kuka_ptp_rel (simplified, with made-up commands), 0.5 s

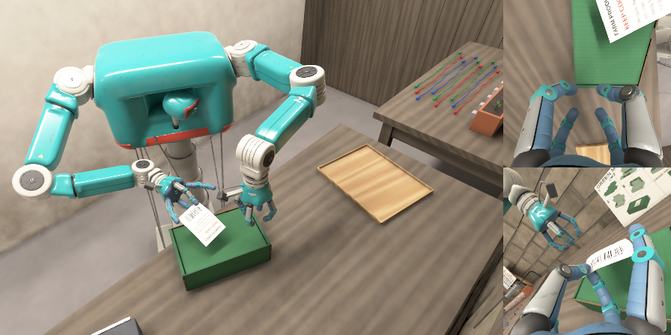R joints 55 38 -87 122 139 60 98, 435 6 949, 78 62 -2, -2 -2 -100, 0, tips 0 -2 121, 76 0 122, 0 8 121, -76 0 122. L joints 92 41 -82 75 -81 84 -76, 544 152 972, 0 -1 -100, -62 -78 1, 40, tips 0 27 123, 27 0 123, 0 -27 123, -26 0 123. Torso joints 437. Base. Camera 1105 -14 1676, -71 20 -67, 29 96 -2

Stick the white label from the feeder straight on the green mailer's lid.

R: PTP_REL {A1 -0.36, A2 -18.73, A3 4.82, A4 -10.49, A5 5.84, A6 21.40, A7 -9.21}
L: PTP_REL {A1 -0.11, A2 -0.03, A3 -0.05, A4 0.01, A5 -0.06, A6 -0.11, A7 0.00}
SET_torso({t1 1.1})
